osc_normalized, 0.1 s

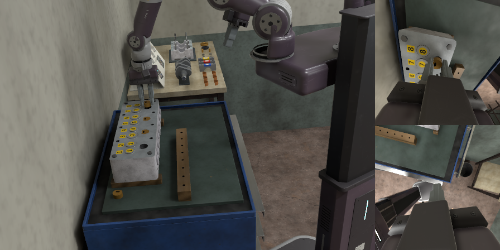R 344 160 272, 2 40 -92, 100 -4 0, 0. L 356 495 137, 0 0 -100, -45 -89 0, 22. Base. Camera -854 950 736, 78 -39 -48, -48 -87 -8

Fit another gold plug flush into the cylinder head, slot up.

[0.000, 0.000, 0.000, 0.000, 0.000, 0.000, 1.00, 0.000, 0.001, -0.011, 0.006, 0.000, 0.007, 1.00, 0.000, 0.000, 0.000]
